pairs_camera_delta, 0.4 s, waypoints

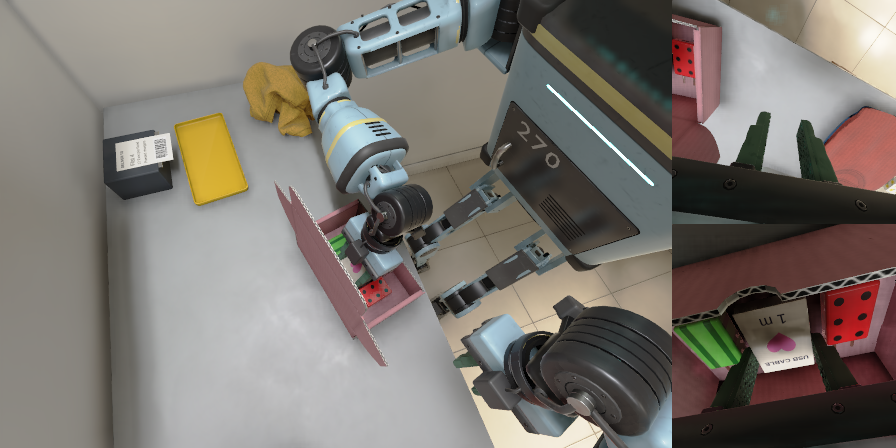R 31 92 637, -33 55 77, 52 78 -34, 54. L 188 207 428, -13 46 88, 52 78 -33, 29. Base. Camera 646, 5 -42 -91

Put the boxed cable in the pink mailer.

R: position x=-1 y=+4 z=+9 rotation rx=+0.3 ry=+0.3 rz=-0.1 grip=+15 | L: position x=+0 y=+0 z=+0 | base forward=+0 left=+0 turn_left=+0.0
